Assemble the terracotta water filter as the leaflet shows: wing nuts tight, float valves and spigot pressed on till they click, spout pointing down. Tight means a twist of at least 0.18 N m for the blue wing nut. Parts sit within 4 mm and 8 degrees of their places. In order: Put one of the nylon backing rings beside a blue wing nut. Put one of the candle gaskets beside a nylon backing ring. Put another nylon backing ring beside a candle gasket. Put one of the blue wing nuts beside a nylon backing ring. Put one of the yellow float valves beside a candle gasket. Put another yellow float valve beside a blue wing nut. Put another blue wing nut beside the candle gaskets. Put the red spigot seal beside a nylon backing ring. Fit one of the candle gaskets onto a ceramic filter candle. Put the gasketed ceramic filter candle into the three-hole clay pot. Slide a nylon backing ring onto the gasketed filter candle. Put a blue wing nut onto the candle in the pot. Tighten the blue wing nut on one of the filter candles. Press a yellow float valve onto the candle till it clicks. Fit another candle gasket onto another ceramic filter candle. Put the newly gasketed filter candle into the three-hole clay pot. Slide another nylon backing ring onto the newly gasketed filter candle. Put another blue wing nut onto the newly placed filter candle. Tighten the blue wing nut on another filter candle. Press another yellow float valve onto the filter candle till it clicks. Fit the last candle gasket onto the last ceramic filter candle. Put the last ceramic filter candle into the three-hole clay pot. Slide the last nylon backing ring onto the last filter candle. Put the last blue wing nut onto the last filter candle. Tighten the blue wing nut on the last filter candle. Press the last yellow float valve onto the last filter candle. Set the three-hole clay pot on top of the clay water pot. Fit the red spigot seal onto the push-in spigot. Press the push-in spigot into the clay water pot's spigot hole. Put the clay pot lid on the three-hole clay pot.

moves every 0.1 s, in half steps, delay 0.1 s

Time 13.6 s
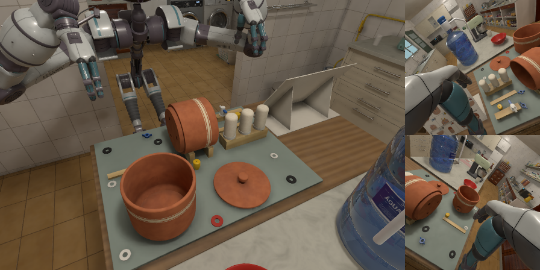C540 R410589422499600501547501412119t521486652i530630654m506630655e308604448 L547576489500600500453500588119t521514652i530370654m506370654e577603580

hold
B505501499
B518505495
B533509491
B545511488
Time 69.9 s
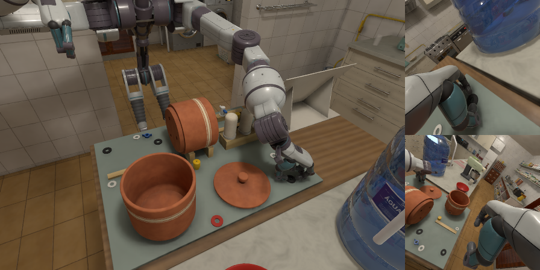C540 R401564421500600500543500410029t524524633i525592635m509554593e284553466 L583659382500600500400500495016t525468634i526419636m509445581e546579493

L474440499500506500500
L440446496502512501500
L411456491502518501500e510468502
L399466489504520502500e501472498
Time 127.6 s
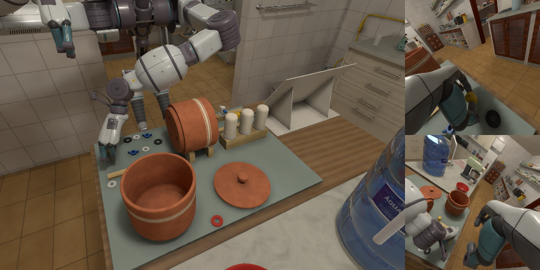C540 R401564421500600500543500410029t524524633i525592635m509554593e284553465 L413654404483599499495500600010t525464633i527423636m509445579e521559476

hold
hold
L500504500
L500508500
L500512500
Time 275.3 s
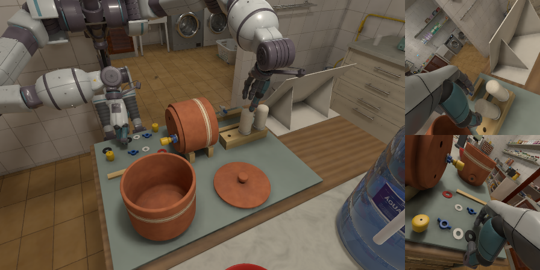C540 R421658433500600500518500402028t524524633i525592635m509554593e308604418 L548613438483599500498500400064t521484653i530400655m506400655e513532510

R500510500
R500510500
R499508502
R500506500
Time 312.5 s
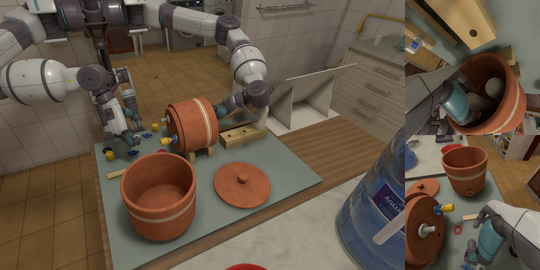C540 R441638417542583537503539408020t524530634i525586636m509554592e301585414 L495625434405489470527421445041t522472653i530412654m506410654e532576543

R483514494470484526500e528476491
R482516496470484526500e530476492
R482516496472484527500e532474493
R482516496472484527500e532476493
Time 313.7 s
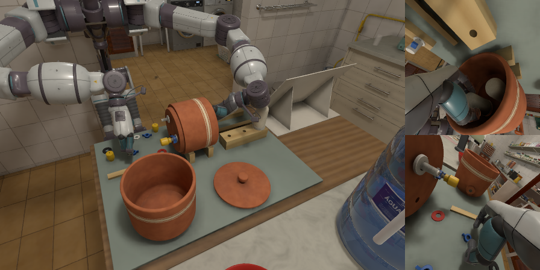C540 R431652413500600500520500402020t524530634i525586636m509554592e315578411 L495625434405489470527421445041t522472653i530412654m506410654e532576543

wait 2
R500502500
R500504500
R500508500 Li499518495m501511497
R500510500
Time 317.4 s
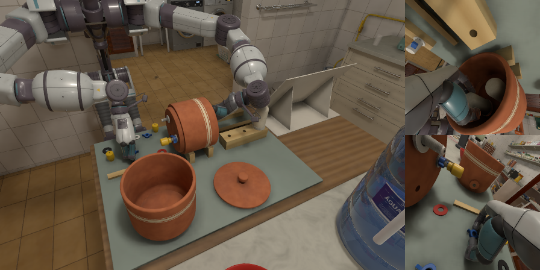C540 R431661413500600500520500402010t524535633i526578635m509554592e316583411 L495625434405489470527421445041t522472653i530412654m506410654e532576543

Rt500499500i500499500
R499502502t500502499i500498499m500500498
Rt501505497i501496497m500499496
R500502500t501506497i501495497
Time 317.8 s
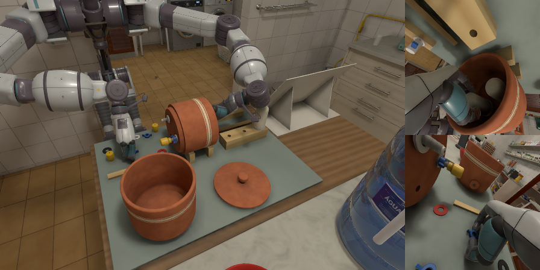C540 R431661413500600500520500402009t524535633i526576635m509554592e316583411 L495625434405489470527421445041t522472653i530412654m506410654e532576543

Rt501507498i501493498m500500496
R500502500m500500496
Rm500500496
Rm500500496
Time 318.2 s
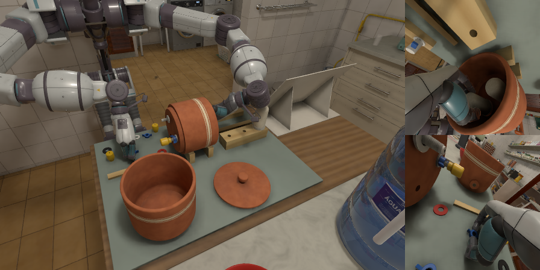C540 R431661413500600500520500402007t524537633i527575635m509554586e316583411 L495625434405489470527421445041t522472653i530412654m506410654e532576543

Rm500500496
hold
Rm500500497
hold
Rm500501498
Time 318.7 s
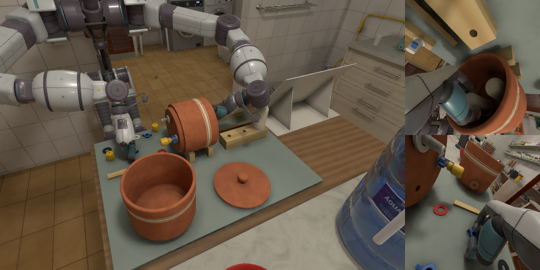C540 R431661413500600500520500402007t525537633i527575635m509554581e316583411 L495625434405489470527421445041t522472653i530412654m506410654e532576543

hold
R500496500
R500486500m500501499
R500466500
R500448500
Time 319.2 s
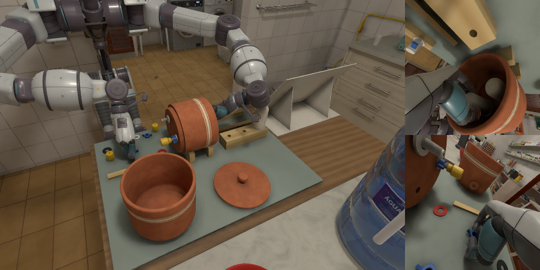C540 R432659413500600500520500402008t525537633i527575635m509555579e315583411 L495625434405489470527421445041t522472653i530412654m506410654e532576543

R502444501508504493500e486474498
R508450502518508482500
R511464501525512476500
R511476501527512475500
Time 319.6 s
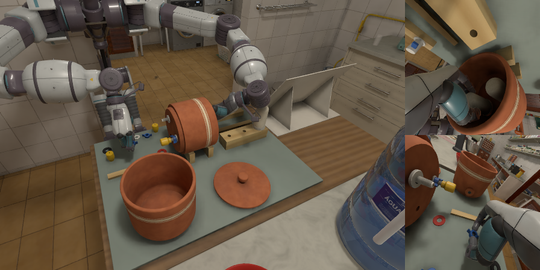C540 R433649413508599507517506402008t525537633i527575635m509556579e312579411 L495625434405489470527421445041t522472653i530412654m506410654e532576543

R511482501526512473500
R510482502526512473500e456518508
R509482504526514473500e458516509
R510480502526514473500e460518510
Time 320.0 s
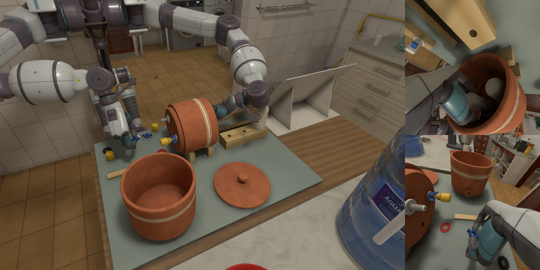C540 R436644414527593524510522403008t525537633i527575635m509556579e304583412 L495625434405489470527421445041t522472653i530412654m506410654e532576543

R512484503527512471500e461524512
R513484502527512471500e461526512
R512484503526512473500e463528513
R510486502526512473500e466526515
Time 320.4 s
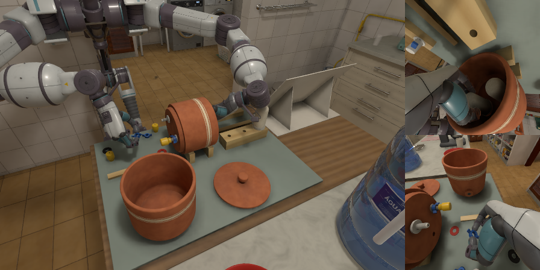C540 R440640416547580537507538408008t525537633i527575635m509556579e297587415 L495625434405489470527421445041t522472653i530412654m506410654e532576543

R511486505526512473500e466528515
R512484503526514473500e468528516
R511486505526514473500e471530515
R513486506527512471500e473530516
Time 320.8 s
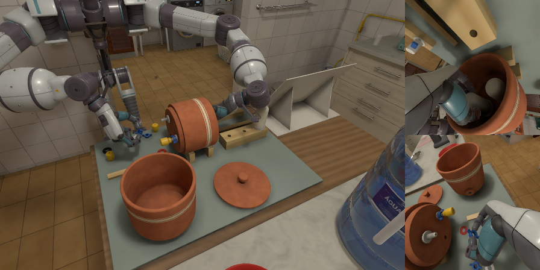C540 R443636417564562545507553416008t525537633i527575635m509556579e291592417 L495625434405489470527421445041t522472653i530412654m506410654e532576543

R513488506526512473500
R513486506526514473500
R513484506526514473500
R512488508527512471500
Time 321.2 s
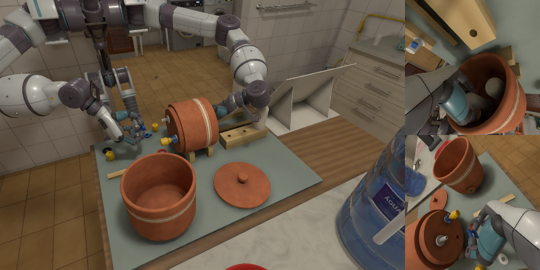C540 R446632418578540548511566426008t525537633i527575635m509556579e286598421 L495625434405489470527421445041t522472653i530412654m506410654e532576543

R513488506524512472500
R514488507524514472500e486536520
R517488510524512474500e493534519
R521488512525512474500e500538518
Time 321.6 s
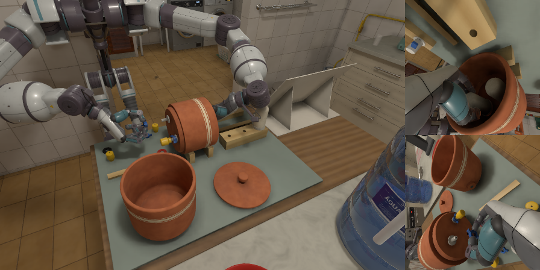C540 R450629420588515545519576437008t525537633i527575635m509556579e283606424 L495625434405489470527421445041t522472653i530412654m506410654e532576543

R528494516518508482500
R533498515510504489500
R528496511
R513500506501502498500
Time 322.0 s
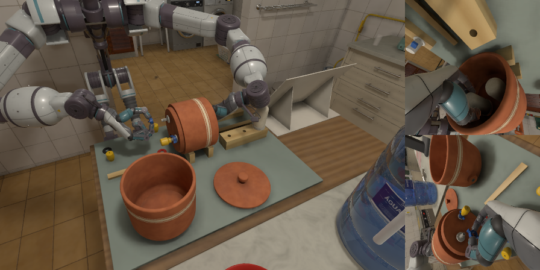C540 R455626422591501542525580445008t525537633i527575635m509556579e285613427 L495625434405489470527421445041t522472653i530412654m506410654e532576543

hold
hold
hold
R503500499499500502500
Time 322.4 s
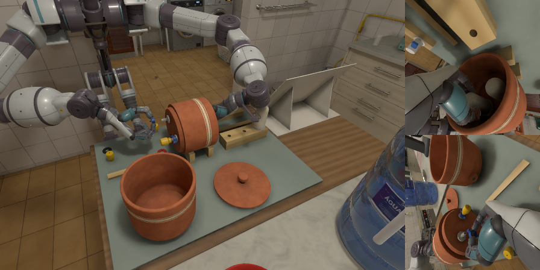C540 R456626423591500541525580445008t525537633i527575635m509556579e287614427 L495625434405489470527421445041t522472653i530412654m506410654e532576543

R508498497
R512498497499502502500
R512498497498502504500
R511498496
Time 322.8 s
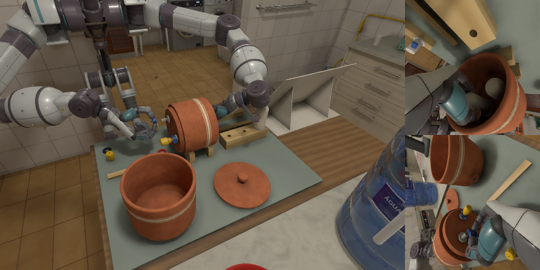C540 R458626422591502541523580444008t525537633i527575635m509556579e288614427 L495625434405489470527421445041t522472653i530412654m506410654e532576543

R511496496499502502500
R510498498499502502500
R510498498498502504500
R511498496498502504500
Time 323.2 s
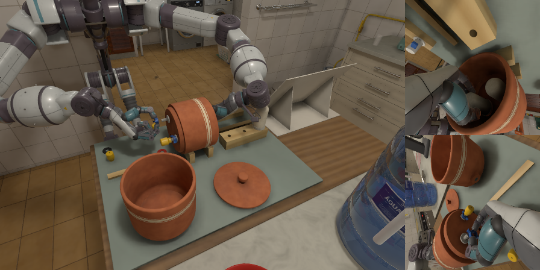C540 R460626422592504540521579443008t525537633i527575635m509556579e291614426 L495625434405489470527421445041t522472653i530412654m506410654e532576543

R511498496
R510498498499502502500i502493496
R509498500
R507498503
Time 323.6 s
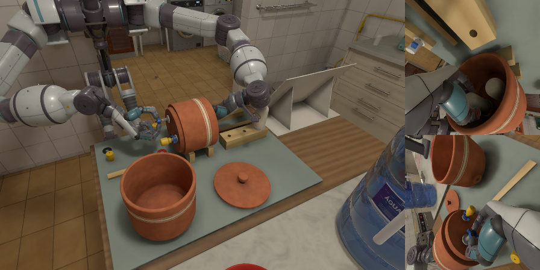C540 R462626421592506539519579442008t525537633i527575635m509556579e293614425 L495625434405489470527421445041t522472653i530412654m506410654e532576543

R507500503
R507500503
R505500503
R505500503e506494496
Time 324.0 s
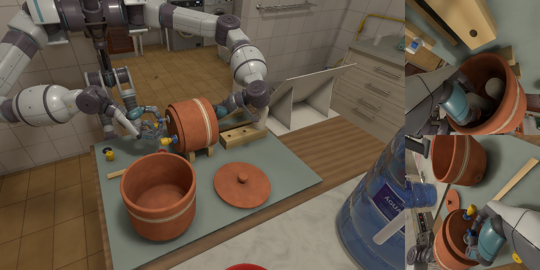C540 R464626422592506539519579442008t524537633i528574635m509556579e295615425 L495625434405489470527421445041t522472653i530412654m506410654e532576543

R507500503
R511500505
R511502505
R511500505
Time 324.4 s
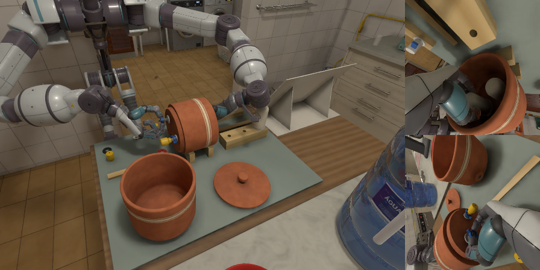C540 R465626423592506539519579442008t524537633i528574635m509556579e297615424 L495625434405489470527421445041t522472653i530412654m506410654e532576543

R509500504
R510500507
R511500505
R511500505
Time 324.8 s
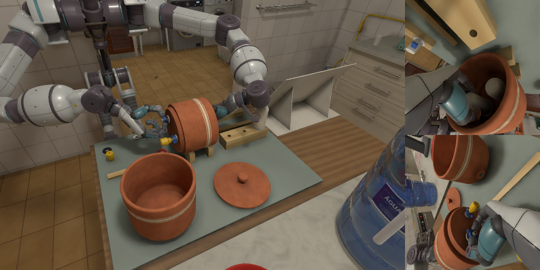C540 R468626424592506539519579442008t524537633i528574635m509556579e299615424 L495625434405489470527421445041t522472653i530412654m506410654e532576543

R509500504
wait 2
R502498501
hold
R502500501
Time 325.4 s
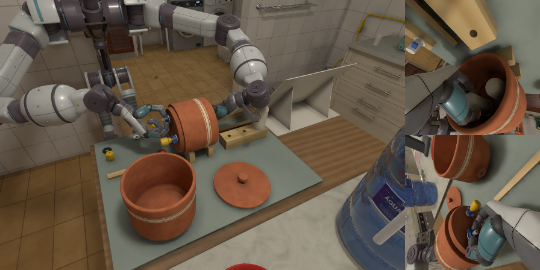C540 R469626424592506539519579442008t524537633i528575635m509556579e301616424 L495625434405489470527421445041t522472653i530412654m506410654e532576543

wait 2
R504500502
R507500503
R507500503t502506499i500494497
R500500500 L500500500
hold
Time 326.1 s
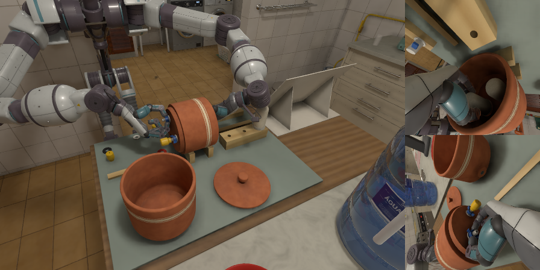C540 R469626424592506539519579442008t524537632i527575635m509556579e301616424 L496625434405489470527421445041t522472653i530412654m506410654e532576543

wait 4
Rt501505499i501495498
Rt500502499i500498499
Rt500499500i500501500
hold
Rt500499500
Rt500499500i500501500
Rt500497500i500502500
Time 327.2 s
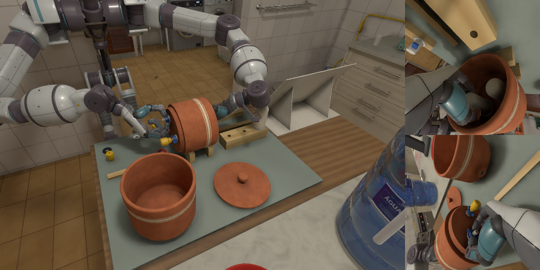C540 R469626424592506539519579442010t525536633i527576635m509556579e301616425 L496625434405488470527421445041t522472653i530412654m506410654e532576543

Rt500493502i499508500m500499503
Rt500490502i499511500m500499507
Rt499490501i498512500m500500507
Ri499508500m500500508
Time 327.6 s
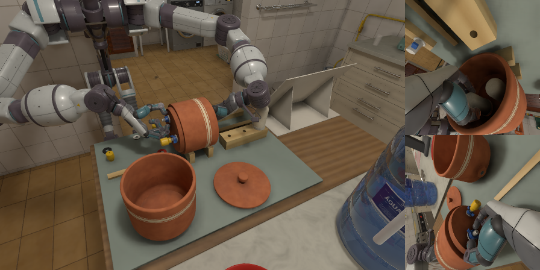C540 R469626424592506539519579442022t525527634i526585635m509555583e301616425 L495625434405488470527421445041t522472653i530412654m506410654e532576543

Rt499499499m500500507
Rt500501499m500499506
hold
Ri500501500
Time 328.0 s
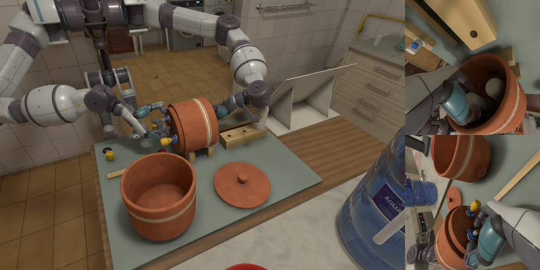C540 R469626424592506539519579442028t524524633i525591635m509554592e301616425 L495625434405489470527421445041t522472653i530412654m506410654e532576543

R495500497
R487500494t500499501i500502501
R479498492t497496507i498505506
R476498491t498496508i499501502
R475500488t498497505i498503505
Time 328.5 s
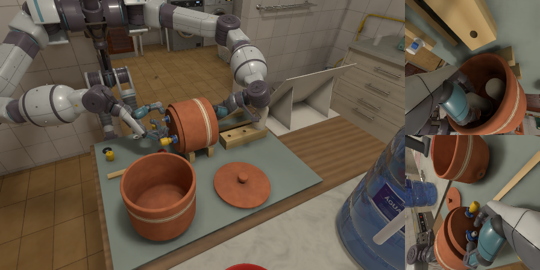C540 R467626423592506539519579442030t524523635i524594637m509554592e299616425 L496625434405488470527421445041t522472653i530412654m506410654e532576543

R475500488t498495507i499502507
R475500488t499493511i498509515
R475500488t500492511i498509512
R480500491t502492508i500506507
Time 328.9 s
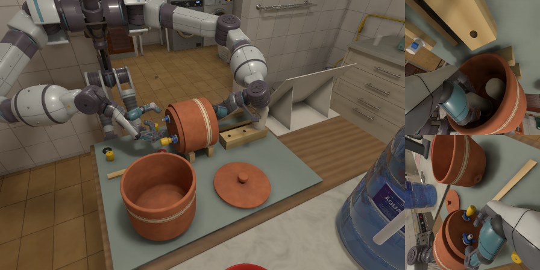C540 R462626421592506538519579442040t521516646i522599647m509554592e293615425 L495625434405489470527421445041t522472653i530412654m506410654e532576543

R485498495t503496503i500504502e486488498
R486472507t501497501e487480494
R483438521t500498500e486472491
R481414531t498498500e487466490
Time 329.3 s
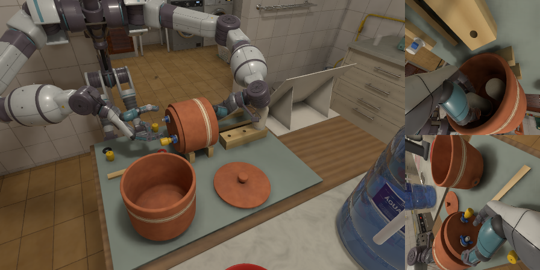C540 R458624420592506538519579442051t523510654i521608655m509554592e290612425 L495625434405489470527421445041t522472653i530412654m506410654e532576543

R480416533e488464488
R497440525 L498500499
R519474520
R534500516 L499500497
